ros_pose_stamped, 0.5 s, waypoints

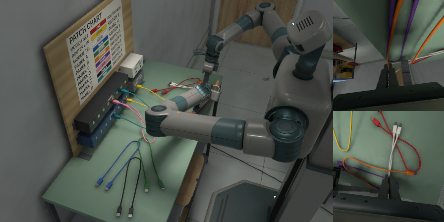R 450 -337 29, 9 14 -99, 5 -99 -14, 4. L 391 -314 39, -11 -83 -54, 99 -14 0, 4. Base. Camera 211 977 1054, 24 -70 -67, -94 -34 2
right_pose: {position: {x: 0.4501, y: -0.3368, z: 0.0289}, orientation: {x: -0.996, y: -0.022, z: -0.045, w: 0.071}}
right_gripper: {position: 0.0042}
left_pose: {position: {x: 0.3910, y: -0.3139, z: 0.0394}, orientation: {x: 0.662, y: 0.576, z: -0.360, w: 0.316}}
left_gripper: {position: 0.0036}
base: {forward: 0.0000, left: 0.0000, turn_left: 0.000}

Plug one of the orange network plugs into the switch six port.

right_pose: {position: {x: 0.4482, y: -0.3375, z: 0.0329}, orientation: {x: -0.996, y: -0.023, z: -0.044, w: 0.071}}
right_gripper: {position: 0.0003}
left_pose: {position: {x: 0.3913, y: -0.3138, z: 0.0393}, orientation: {x: 0.662, y: 0.576, z: -0.360, w: 0.316}}
left_gripper: {position: 0.0000}
base: {forward: 0.0005, left: 0.0001, turn_left: 0.000}
